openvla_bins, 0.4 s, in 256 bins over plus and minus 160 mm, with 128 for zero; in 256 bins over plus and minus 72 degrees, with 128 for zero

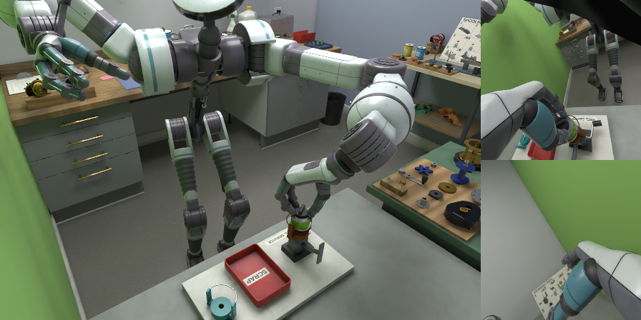R -262 -154 642, 89 46 -1, -20 37 -91, 119, tips 21 -14 152, 30 130 154, 6 130 155. L 157 122 849, 1 84 55, 91 22 -35, 24, tips 21 -36 153, 34 -80 154, 9 -82 153. Base. Camera 735, 0 -84 -54

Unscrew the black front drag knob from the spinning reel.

128 128 128 128 128 128 255 128 128 128 128 128 128 128 128 128 128 128 129 128 69 90 21 128 128 128 128 128 128 128 128 128 128 128 128
